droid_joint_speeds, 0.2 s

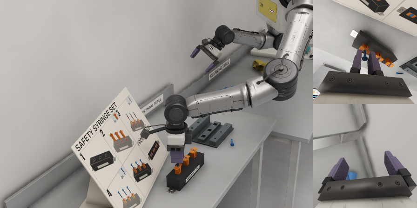R joints -28 17 -9 140 -3 -68 148, 314 -238 151, 67 0 -74, 58 -62 52, 94. L joints 39 50 -45 67 -118 80 -7, 538 496 105, 0 0 -100, -23 -97 0, 19. Torso joints 560. Base. Camera 682 1614 837, -7 -90 -43, -99 10 -5

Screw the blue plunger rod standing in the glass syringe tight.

[0.00, 0.00, 0.00, 0.00, 0.00, 0.00, 0.00, 0.00, -0.09, -0.05, 0.20, 0.00, -0.11, 0.08, 1.84, 0.80, 0.000, 0.000, 0.000, 0.00]
